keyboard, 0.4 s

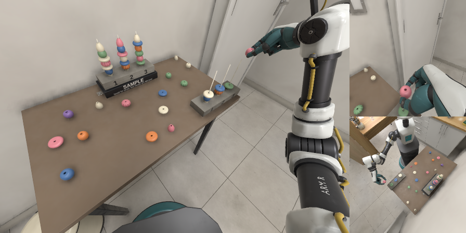R 291 202 469, -54 80 28, 46 0 89, 14, tips 15 27 124, 15 68 125, 7 45 63, -10 42 56, -22 41 51. Base. Head -14 37. Camera 409, 5 79 62, 100 -6 0

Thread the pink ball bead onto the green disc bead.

> a11 f14 w3 x14
